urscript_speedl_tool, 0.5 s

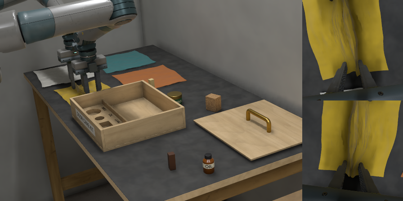R -290 727 1835, 0 100 0, 90 0 43, 34. L -376 727 2004, 0 100 0, -90 0 -43, 33. Base. Camera 741, -3 38 92, 100 9 0

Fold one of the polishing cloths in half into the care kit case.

speedl(in_tool([0.002, -0.001, 0.000, 0.00, 0.00, 0.00]), a=5) # right
rq_move(202) # right
speedl(in_tool([0.000, -0.001, 0.000, 0.00, 0.00, 0.00]), a=5) # left
rq_move(204) # left
set_base([0.000, 0.000, 0.000])
